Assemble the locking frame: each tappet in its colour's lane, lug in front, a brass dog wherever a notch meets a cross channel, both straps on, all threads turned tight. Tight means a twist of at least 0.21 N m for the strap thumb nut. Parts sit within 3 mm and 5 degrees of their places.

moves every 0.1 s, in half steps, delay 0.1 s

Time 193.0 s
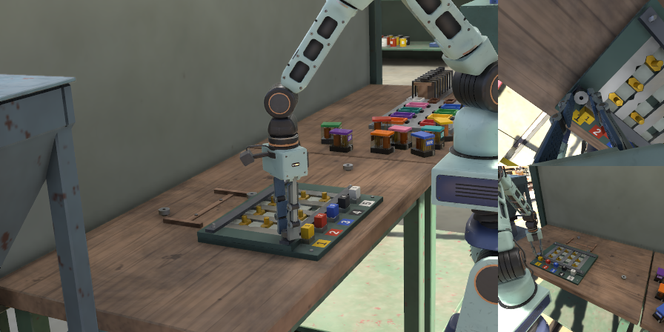C517 R508654634500600500456500590032e564517627

hold
hold
R504500494
R509500489
R520500501
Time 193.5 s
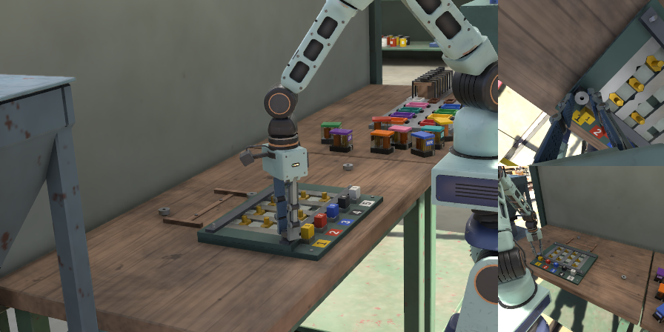C517 R508654634499600501456499590033e564517627

R531500512
R523500517
R503500514
R478500505
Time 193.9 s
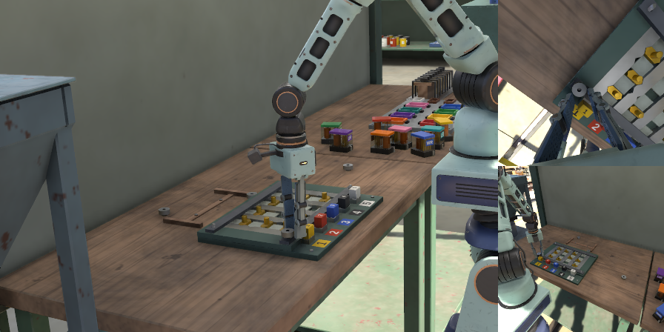C517 R512654636499600500456499590032e566515628

R464500494
R455500487
R457500482
R477498481
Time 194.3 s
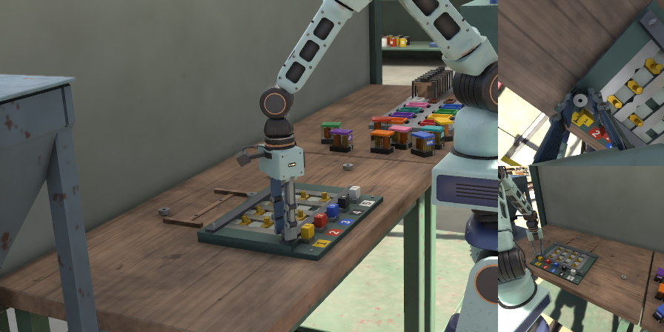C517 R505655634501600500455500590033e562518628

R497498484
R522500495
R536500506
R545500515
